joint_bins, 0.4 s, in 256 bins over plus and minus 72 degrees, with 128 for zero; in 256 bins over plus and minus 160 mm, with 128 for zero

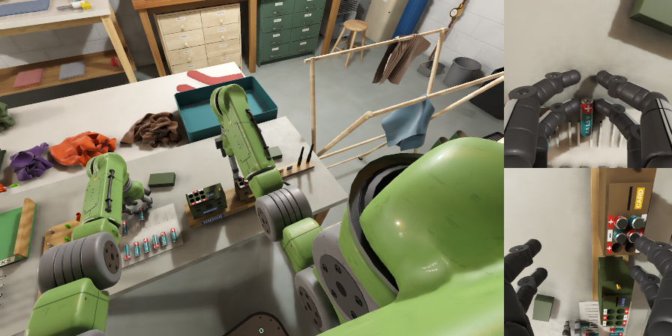R joints 8 2 67 43 120 147 -58, 553 -266 1006, 0 0 -100, -99 17 0, 100, tips 18 -58 147, 18 58 146, -18 58 146, -18 -58 146. L joints -12 42 22 19 26 -90 119, 673 70 869, 11 -2 -99, -17 -99 0, 16, tips 18 16 146, 18 -16 146, -18 -16 147, -18 16 147. Torso joints 784. Base. Camera 101 -42 1624, 52 -34 -79, -54 -84 0

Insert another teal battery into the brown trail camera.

128 129 127 128 128 127 129 202 128 128 128 128 128 128 128 128 128 128 128 128 128 127 129 128 128 128 128 31 128 128 128 128 128 128 128 128 128 128 128 128 128 128 128 128
